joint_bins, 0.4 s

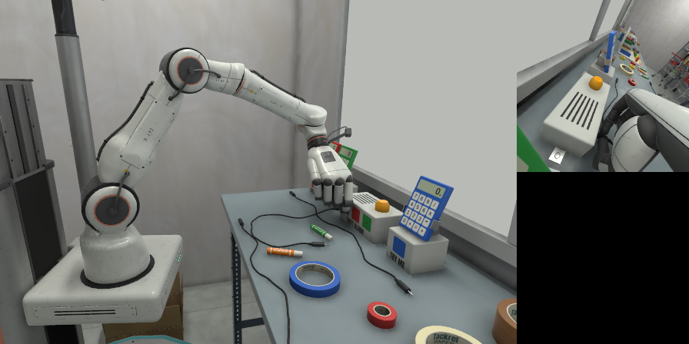R joints -27 27 87 -65 92 98, 653 138 36, 12 1 -99, 12 -99 0, 0, tips 23 51 154, 26 80 156, 9 64 89, -14 61 79, -31 60 72. Torso joints 342. Base. Camera 381 -712 401, 4 96 -27, 100 -4 0

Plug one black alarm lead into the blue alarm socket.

128 113 136 126 138 122 15 129 125 129 127 133 128 128 128 136 128 125 134 128 126 135 128 128 128 128
